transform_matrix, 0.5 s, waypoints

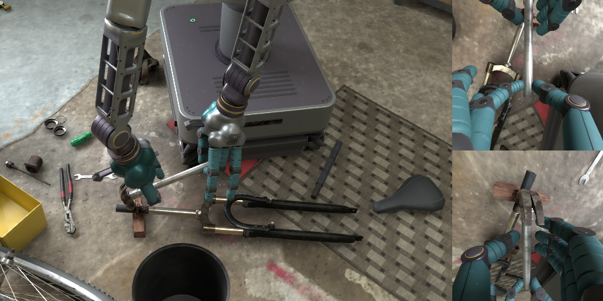R 457 -382 146, -16 26 -95, -97 -20 10, 34, tips 0 -32 232, 37 30 235, 0 30 235, -37 29 235. L 430 -205 192, 4 -26 -97, -98 -17 0, 15, tips 0 24 231, 37 -125 232, 0 -20 234, -37 -125 232. Camera 1372 -420 1402, -62 18 -76, 20 98 7
right matrix: 0.165 -0.974 -0.157 0.457 -0.944 -0.202 0.261 -0.382 -0.285 0.105 -0.953 0.146; gripper: 0.034; thumb: 0.000 -0.032 0.232; index: 0.037 0.030 0.235; middle: 0.000 0.030 0.235; ring: -0.037 0.029 0.235
left matrix: 0.167 -0.985 0.044 0.430 -0.951 -0.173 -0.257 -0.205 0.260 0.001 -0.966 0.192; gripper: 0.015; thumb: 0.000 0.024 0.231; index: 0.037 -0.125 0.232; middle: 0.000 -0.020 0.234; ring: -0.037 -0.125 0.232

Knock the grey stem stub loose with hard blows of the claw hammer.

right matrix: 0.166 -0.982 -0.091 0.455 -0.951 -0.184 0.250 -0.380 -0.262 0.045 -0.964 0.144; index: 0.037 0.029 0.234; ring: -0.037 0.030 0.235
left matrix: 0.165 -0.985 0.042 0.429 -0.951 -0.170 -0.257 -0.205 0.260 0.002 -0.966 0.193; gripper: 0.001; thumb: 0.000 0.006 0.223; index: 0.037 -0.124 0.232; middle: 0.000 0.007 0.223; ring: -0.037 -0.124 0.233
